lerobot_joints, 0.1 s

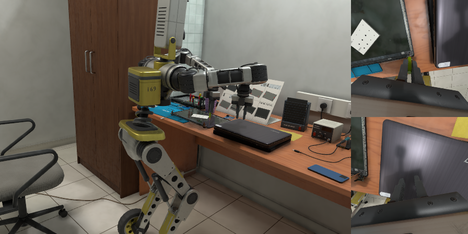R joints 103 36 -111 100 -83 72 23, 458 -143 856, 4 4 -100, 62 -79 0, 26. L joints 103 18 -108 106 -81 75 -107, 375 25 860, -1 3 -100, -22 -98 -2, 10. Torso joints 337. Base. Camera -671 -1324 1320, 49 82 -29, 86 -50 4
{"right_j1.pos": 102.5, "right_j2.pos": 36.4, "right_j3.pos": -111.3, "right_j4.pos": 100.0, "right_j5.pos": -83.3, "right_j6.pos": 71.7, "right_j7.pos": 22.9, "right_grip.pos": 24, "left_j1.pos": 102.6, "left_j2.pos": 17.6, "left_j3.pos": -107.9, "left_j4.pos": 105.9, "left_j5.pos": -81.5, "left_j6.pos": 75.0, "left_j7.pos": -107.4, "left_grip.pos": 9, "t1.pos": 336.7, "forward.pos": 0.0, "left.pos": 0.0, "turn_left.pos": 0.0}

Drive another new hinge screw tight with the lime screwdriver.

{"right_j1.pos": 102.5, "right_j2.pos": 36.4, "right_j3.pos": -111.3, "right_j4.pos": 99.9, "right_j5.pos": -83.2, "right_j6.pos": 71.8, "right_j7.pos": 22.8, "right_grip.pos": 24, "left_j1.pos": 100.7, "left_j2.pos": 18.2, "left_j3.pos": -106.2, "left_j4.pos": 105.8, "left_j5.pos": -83.0, "left_j6.pos": 76.5, "left_j7.pos": -137.8, "left_grip.pos": 0, "t1.pos": 336.4, "forward.pos": -0.1, "left.pos": 0.0, "turn_left.pos": 0.0}
